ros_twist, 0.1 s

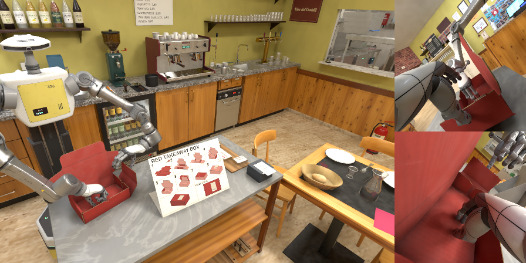R 623 -22 819, 0 1 -100, 1 100 1, 21, tips 15 32 134, 26 69 136, 7 70 135, -11 43 72. L 614 147 953, 1 -57 -82, 1 82 -57, 89, tips 10 2 133, 25 -103 135, 6 -103 135, -11 -103 132. Base. Camera 1555 -307 1723, -58 65 -49, 73 68 3

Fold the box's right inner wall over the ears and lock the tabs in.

right_twist: {linear: {x: 0.000, y: 0.000, z: 0.000}, angular: {x: 0.00, y: 0.00, z: 0.00}}
right_gripper: {position: 0.018}
right_thumb: {thumb_x: 0.000, thumb_y: 0.000, thumb_z: 0.000}
right_index: {index_x: 0.000, index_y: 0.000, index_z: 0.000}
right_middle: {middle_x: 0.000, middle_y: 0.000, middle_z: 0.000}
right_ring: {ring_x: 0.000, ring_y: 0.000, ring_z: 0.000}
left_twist: {linear: {x: 0.007, y: 0.022, z: 0.008}, angular: {x: -0.04, y: 0.02, z: 0.00}}
left_gripper: {position: 0.087}
left_thumb: {thumb_x: 0.000, thumb_y: 0.000, thumb_z: 0.000}
left_index: {index_x: 0.000, index_y: 0.000, index_z: 0.000}
left_middle: {middle_x: 0.000, middle_y: 0.000, middle_z: 0.000}
left_ring: {ring_x: 0.000, ring_y: 0.000, ring_z: 0.000}
cmd_vel: {linear: {x: 0.000, y: 0.000}, angular: {z: 0.00}}
